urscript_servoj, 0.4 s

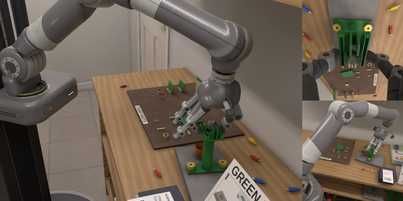R joints -4 45 -16 66 -7 95 112, 705 -4 188, -11 20 -97, -90 -43 2, 44, tips 0 -34 175, 30 108 171, 0 33 177, -30 99 174. Torso joints 740. Camera 818 -793 675, -31 83 -46, 94 35 0
servoj([-0.0680, 0.7861, -0.2775, 1.1545, -0.1158, 1.6566, 1.9508])
rq_move(181)
set_thumb([0.000, -0.034, 0.175])
set_index([0.030, 0.108, 0.171])
set_middle([0.000, 0.033, 0.177])
set_ring([-0.030, 0.099, 0.174])
set_torso([0.740])

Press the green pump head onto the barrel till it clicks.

servoj([-0.0698, 0.8088, -0.2754, 1.1660, -0.1011, 1.6267, 1.9585])
rq_move(206)
set_thumb([0.000, -0.005, 0.164])
set_middle([0.000, -0.011, 0.158])
set_ring([-0.030, 0.095, 0.176])
set_torso([0.739])
